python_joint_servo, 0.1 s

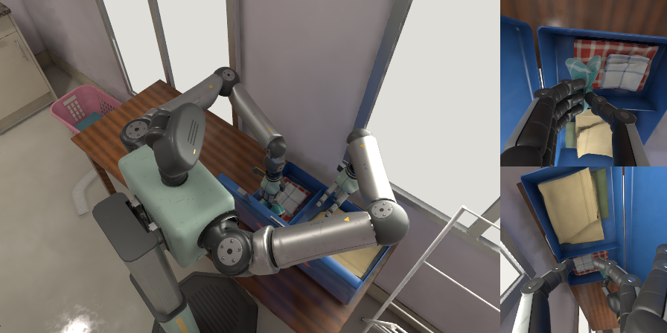R joints 120 39 -118 102 -73 22 -28, 541 -218 360, 0 6 -100, -100 1 1, 28, tips 0 -24 145, 23 102 129, 0 22 146, -23 102 129. L joints 95 11 -116 106 -64 -2 12, 431 14 174, 1 -1 -100, 99 14 1, 0, tips 0 11 145, 23 -6 146, 0 -7 146, -23 -6 145. Torso joints 853. Base. Camera -145 -546 1452, 38 46 -80, 77 -64 0
right.servo_j([2.087, 0.673, -2.066, 1.774, -1.280, 0.387, -0.492])
right.gripper.move(0.028)
right.move_thumb(0.000, -0.024, 0.145)
right.move_index(0.023, 0.102, 0.129)
right.move_middle(0.000, 0.022, 0.146)
right.move_ring(-0.023, 0.102, 0.129)
left.servo_j([1.666, 0.187, -2.021, 1.854, -1.119, -0.040, 0.211])
left.gripper.move(0.000)
left.move_thumb(0.000, 0.011, 0.145)
left.move_index(0.023, -0.006, 0.146)
left.move_middle(0.000, -0.007, 0.146)
left.move_ring(-0.023, -0.006, 0.145)
torso.move(0.853)
base.move(0.000, 0.000, 0.000)

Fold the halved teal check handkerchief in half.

right.servo_j([2.090, 0.673, -2.065, 1.774, -1.283, 0.390, -0.493])
right.gripper.move(0.029)
right.move_index(0.023, 0.103, 0.129)
right.move_middle(0.000, 0.023, 0.146)
right.move_ring(-0.023, 0.103, 0.129)
left.servo_j([1.671, 0.179, -2.027, 1.895, -1.114, -0.054, 0.256])
left.move_thumb(0.000, 0.008, 0.144)
left.move_middle(0.000, -0.003, 0.145)
left.move_ring(-0.023, -0.007, 0.146)
torso.move(0.851)
